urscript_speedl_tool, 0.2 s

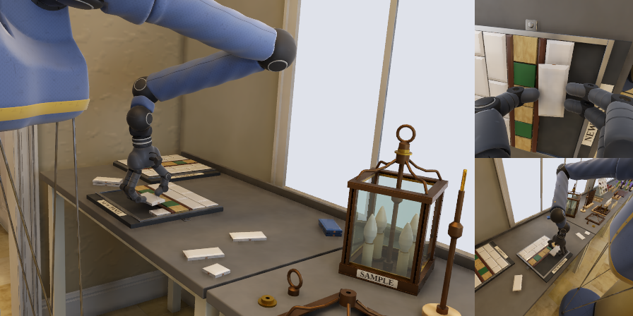R -253 504 1570, 12 99 10, -73 15 -66, 42, tips 0 -35 160, 15 29 159, -15 29 159. Base. Camera 553, 1 22 98, 100 -6 0

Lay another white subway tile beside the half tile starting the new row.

speedl(in_tool([-0.050, -0.006, 0.033, 0.04, 0.02, 0.24]), a=5)
rq_move(210)
set_thumb([0.000, 0.000, 0.000])
set_index([0.000, 0.000, 0.000])
set_middle([0.000, 0.000, 0.000])
set_base([0.000, 0.000, 0.00])
